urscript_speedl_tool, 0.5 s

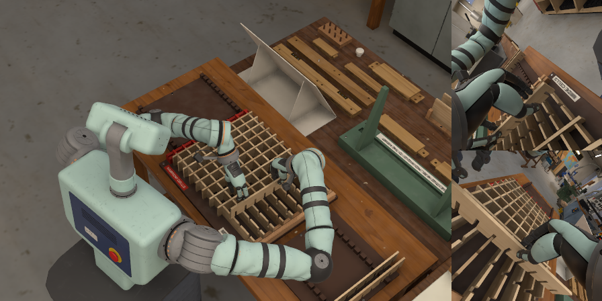R 157 1469 1046, -2 100 -1, -59 0 81, 2, tips 12 31 104, 18 45 106, 3 46 105. L 25 1437 973, 0 100 -1, -60 1 80, 19, tips 13 -23 104, 17 -55 105, 3 -55 105. Base. Camera 1585, 0 78 62, 100 0 0

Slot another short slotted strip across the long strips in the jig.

speedl(in_tool([0.001, 0.035, 0.026, 0.00, 0.00, 0.00]), a=5) # right
rq_move(255) # right
set_thumb([0.002, 0.002, 0.000]) # right
set_index([0.000, 0.000, 0.000]) # right
set_middle([0.001, -0.002, -0.003]) # right
speedl(in_tool([0.001, 0.001, 0.030, 0.00, 0.00, 0.00]), a=5) # left
rq_move(193) # left
set_thumb([0.000, 0.000, 0.000]) # left
set_index([0.000, 0.000, 0.000]) # left
set_middle([0.000, 0.000, 0.000]) # left
set_base([0.000, 0.000, 0.000])
